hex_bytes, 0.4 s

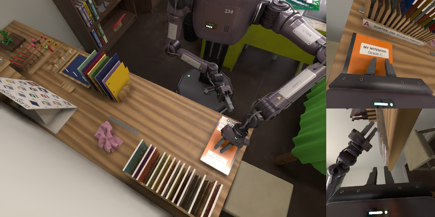R 302 923 429, 26 0 -97, 0 100 0, 20. L 207 900 204, -58 70 -42, -79 -36 50, 24. Base. Camera 950, -7 90 43, 100 8 0

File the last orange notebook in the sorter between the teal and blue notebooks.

7F480A8F5800800800D266B4808729800800800C76800800800
